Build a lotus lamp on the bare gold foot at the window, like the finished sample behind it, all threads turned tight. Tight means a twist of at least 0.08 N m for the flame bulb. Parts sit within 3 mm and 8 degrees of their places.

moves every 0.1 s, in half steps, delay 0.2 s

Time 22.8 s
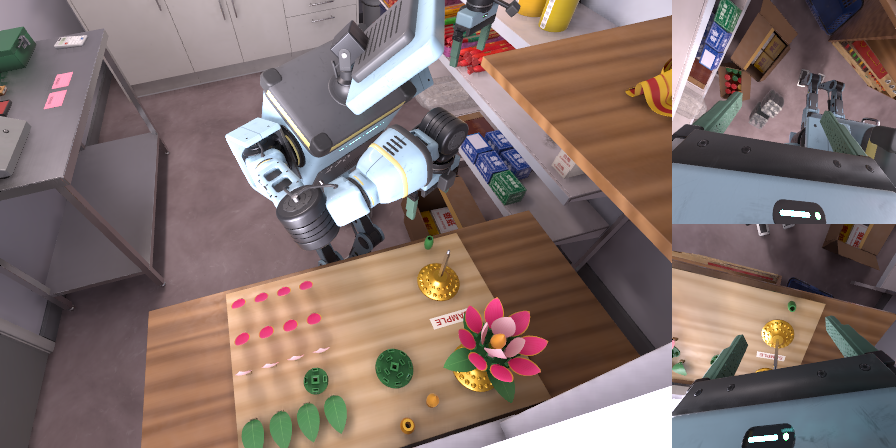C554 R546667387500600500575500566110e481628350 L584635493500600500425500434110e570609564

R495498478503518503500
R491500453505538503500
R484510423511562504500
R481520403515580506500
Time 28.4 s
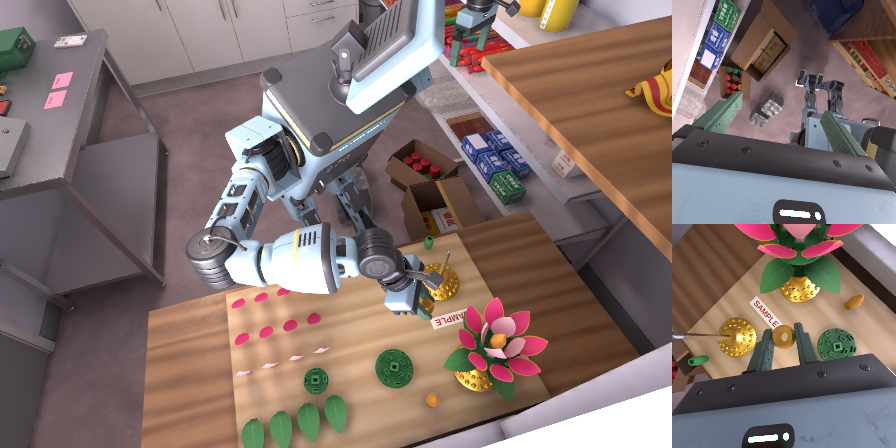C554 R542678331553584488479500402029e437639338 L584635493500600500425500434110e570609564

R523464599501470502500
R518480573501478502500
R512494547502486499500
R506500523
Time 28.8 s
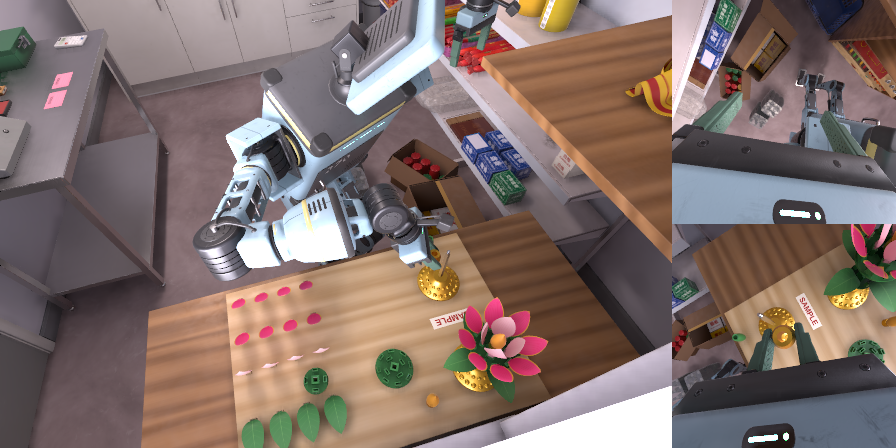C554 R547669353554584501502500400029e443635339 L584635493500600500425500434110e570609564

R502500509500498500500
hold
hold
hold
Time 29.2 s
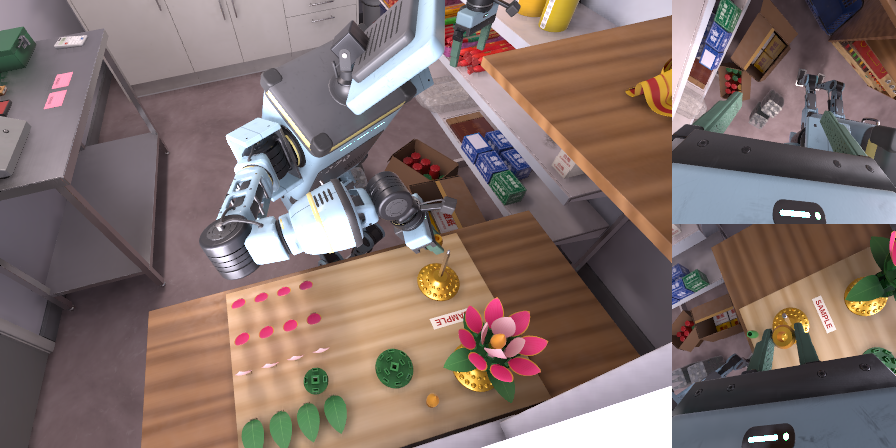C554 R548669358554584503506500400029e445634339 L584635493500600500425500434110e570609564

R523504500502500499500
R545508502
R545518502
R531526501
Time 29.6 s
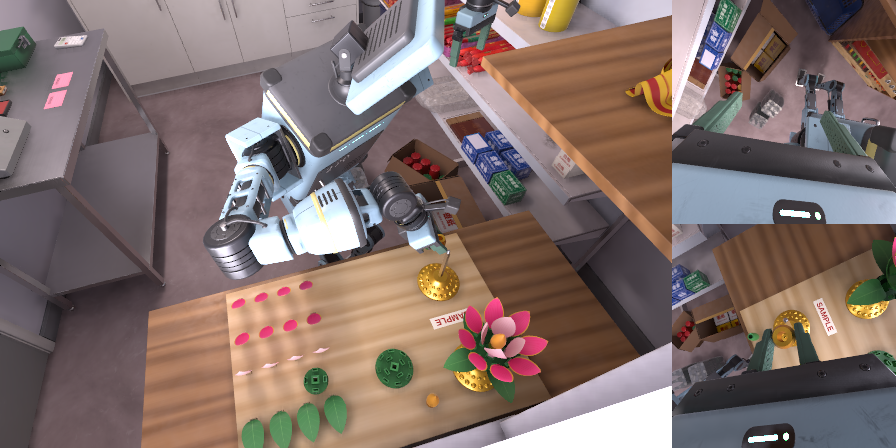C554 R553670358555584504507501400029e449635339 L583635493500600500425500434110e570609564

R514518499502500499500
hold
R500500500
hold
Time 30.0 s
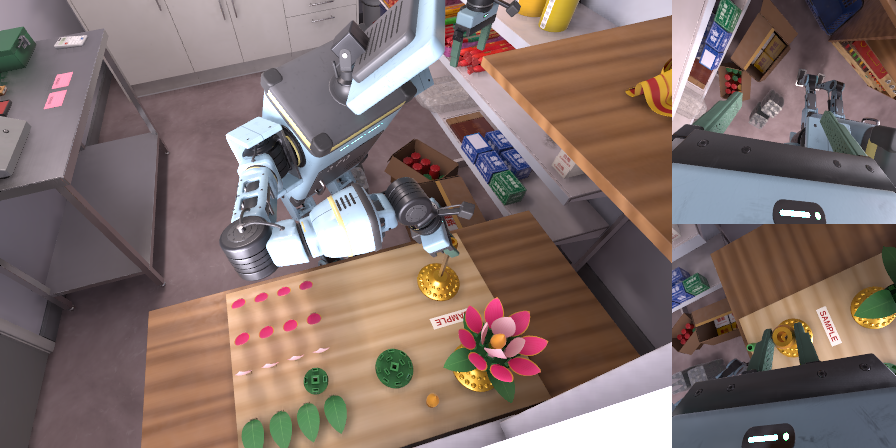C554 R557674358555583505507501400029e453636339 L584635493500600500425500434110e570609564

hold
hold
R500502497
R500506497
R502510499
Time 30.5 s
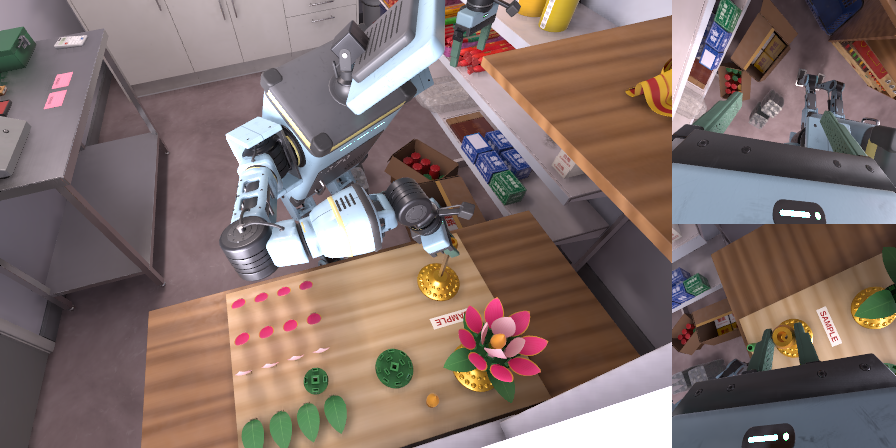C554 R557674358555583505507501400029e453636339 L584635493500600500425500434110e570609564

R500510500
R500510500
R500510500
R500512500e494498499
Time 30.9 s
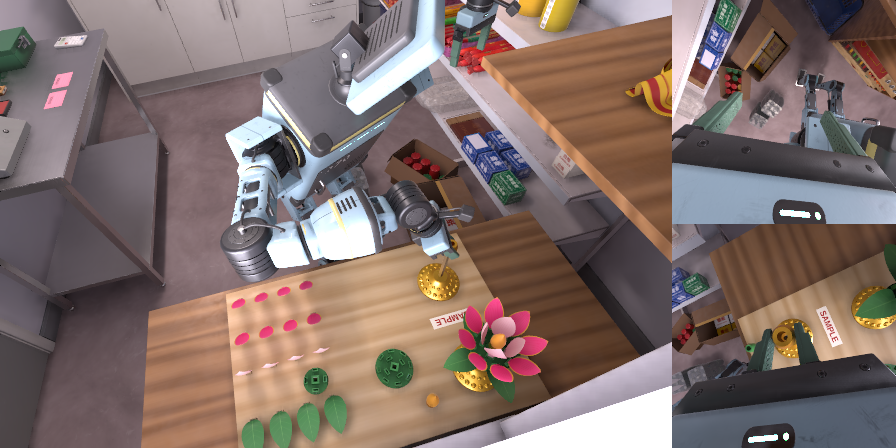C554 R558676358555584505507501400029e453637338 L584635493500600500425500434110e570609564

R500512500
R500510500
R500498500
hold
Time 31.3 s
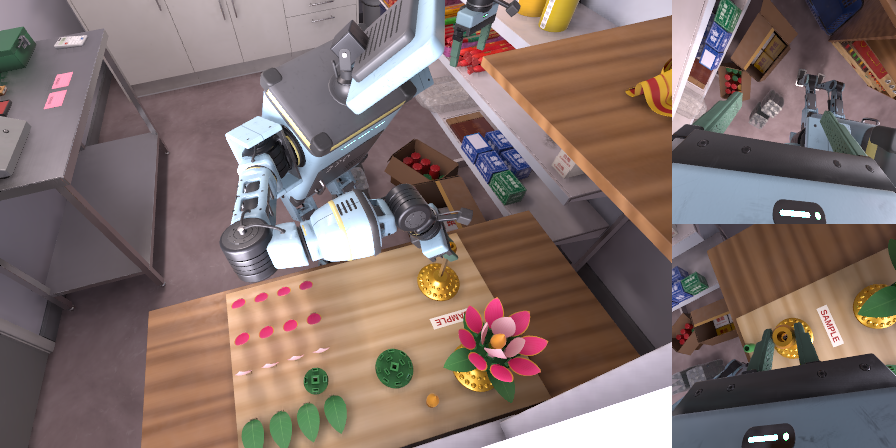C554 R557678358555584505507501400029e453638338 L584635493500600500425500434110e570609564

hold
hold
hold
hold
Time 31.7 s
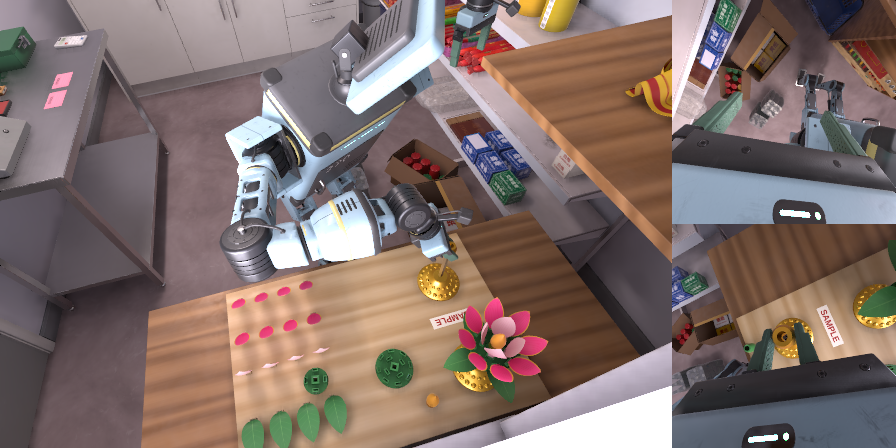C554 R558677358555584505507501400029e453637338 L584635493500600500425500434110e570609564

R500494500
R500486500
R500482500
R500484500
R500490500
hold
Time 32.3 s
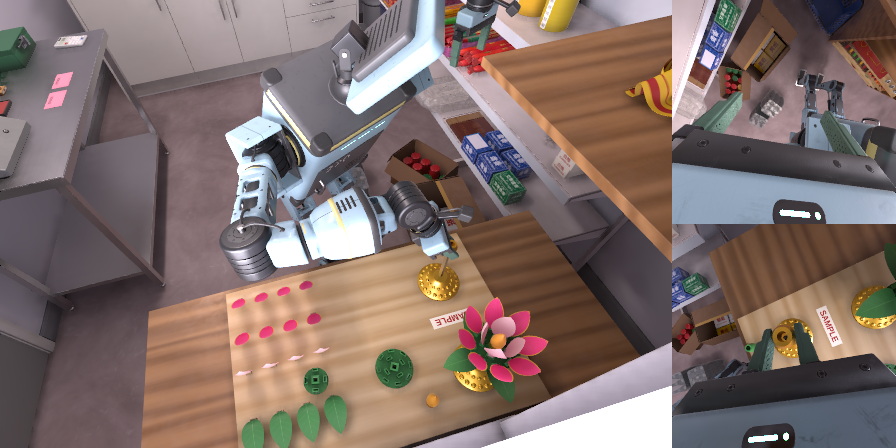C554 R558674358555584505507501400029e453636339 L584635493500600500425500434110e570609564

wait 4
R503500500
R506502501
R504506499
R502510499
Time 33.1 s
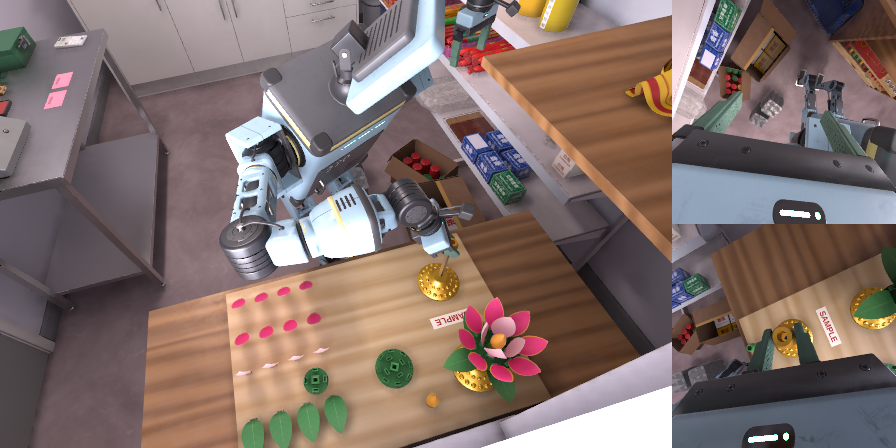C554 R558674358555584505507501400029e453636339 L584635493500600500425500434110e570609564

R500500500
hold
hold
hold
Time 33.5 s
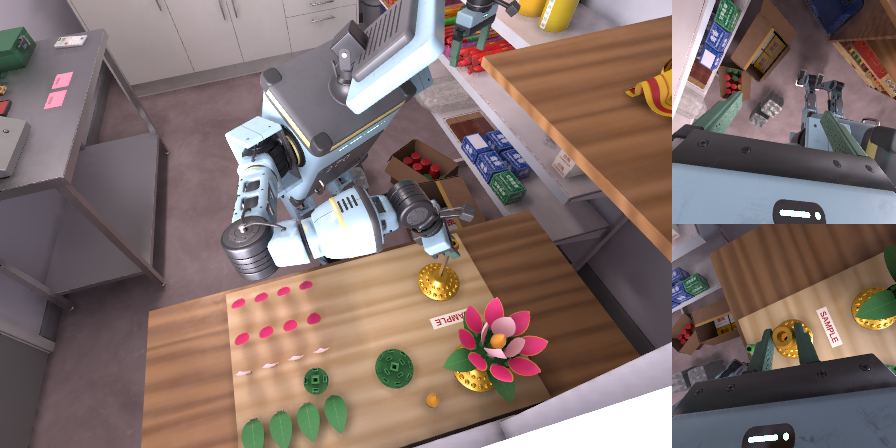C554 R558674358555584505507501400029e454636339 L584635493500600500425500434110e570609564

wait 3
R500498500
R500496500
R496496498
R492500499
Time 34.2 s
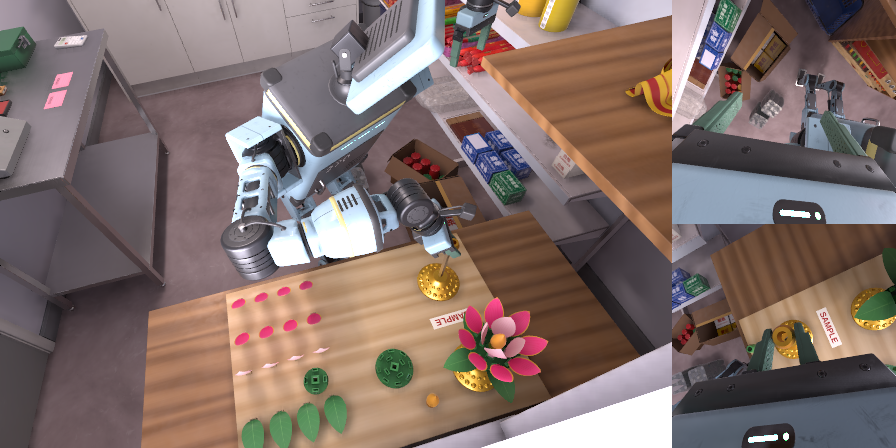C554 R558674358555583505507501400029e454636339 L584635493500600500425500434110e570609564

R490502500
R494506499
R499510498
R500512500
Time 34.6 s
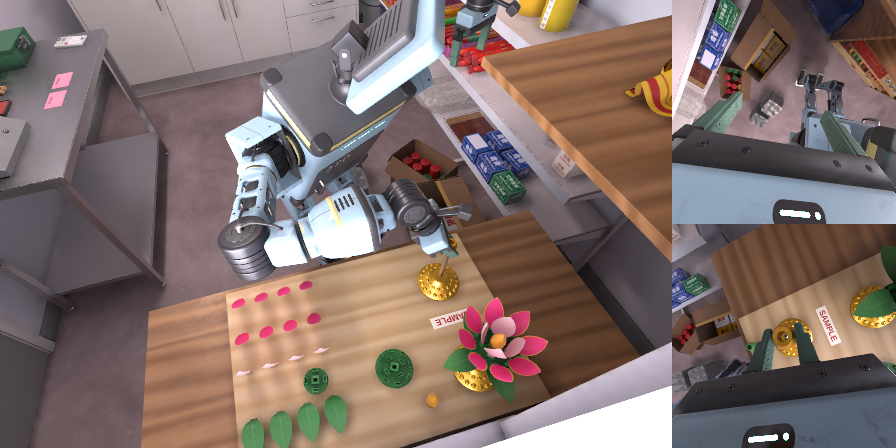C554 R557674358555583505507501400029e452636339 L584635493500600500425500434110e570609564

R500512500
R500512500
R500510500
R500510500
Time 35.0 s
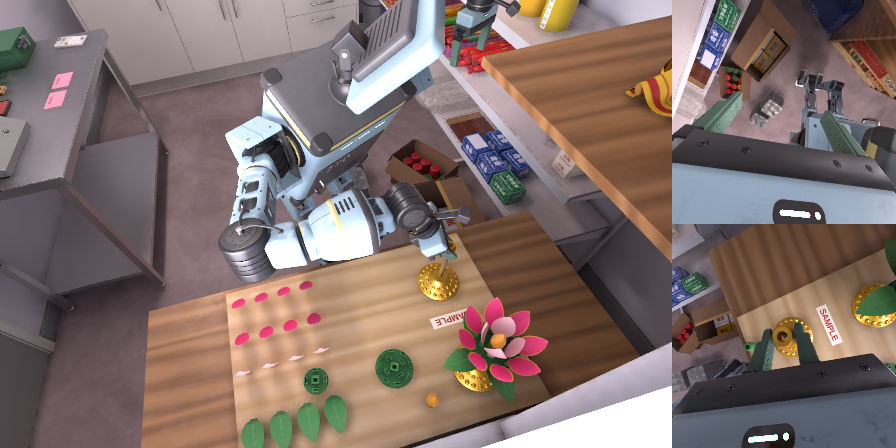C554 R557677358555584505507501400029e452638338 L584635493500600500425500434110e570609564

R500514500
R500500500
hold
hold
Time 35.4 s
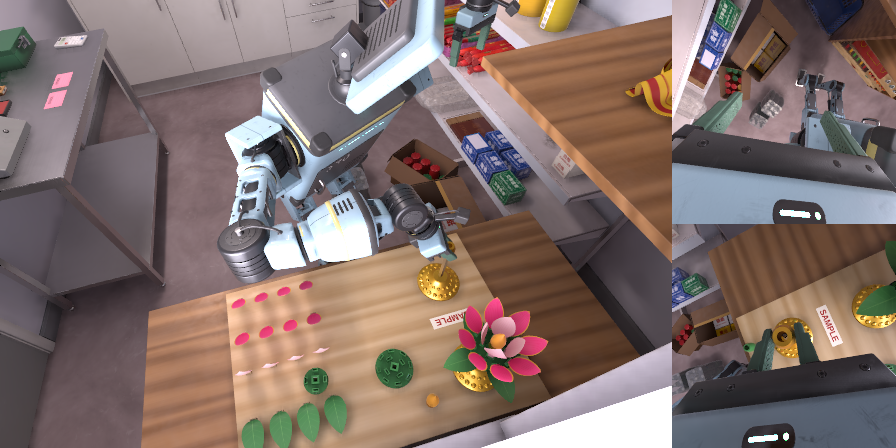C554 R557677358555583505507501400029e452638338 L584635493500600500425500434110e570609564

hold
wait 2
R500494500
R500486500
R500482500
